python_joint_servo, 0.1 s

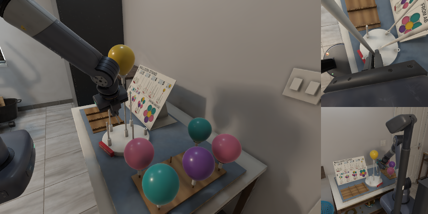R joints 13 28 103 39 50 -134, 474 14 1029, 19 45 -87, 97 3 23, 6. Torso joints 578. Base. Camera 321 -548 1340, 50 74 -45, 84 -54 5
arm.servo_j([0.228, 0.497, 1.793, 0.676, 0.874, -2.334])
arm.gripper.move(0.006)
torso.move(0.578)
base.move(0.000, 0.000, 0.000)

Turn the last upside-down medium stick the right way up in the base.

arm.servo_j([0.324, 0.680, 1.560, 0.715, 1.073, -2.414])
arm.gripper.move(0.001)
